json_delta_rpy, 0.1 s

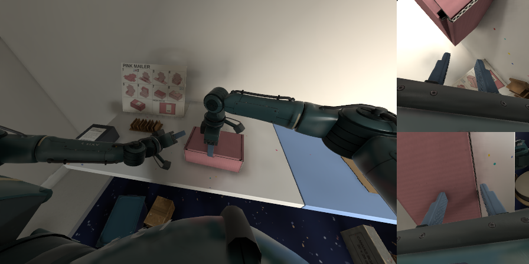R 466 46 97, 1 0 -100, -100 2 -1, 60. L 499 199 99, 87 -33 -36, 6 80 -60, 45. Base. Head 13 42. Camera 110 19 495, 72 17 -67, 23 -97 0

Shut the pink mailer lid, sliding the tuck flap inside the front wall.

{"right": {"position": {"x": -0.2, "y": -0.1, "z": -2.8}, "rotation": {"roll": 0.0, "pitch": 0.6, "yaw": 0.0}}, "left": {"position": {"x": 1.2, "y": 14.4, "z": 7.5}, "rotation": {"roll": 9.3, "pitch": -3.8, "yaw": 0.0}}}
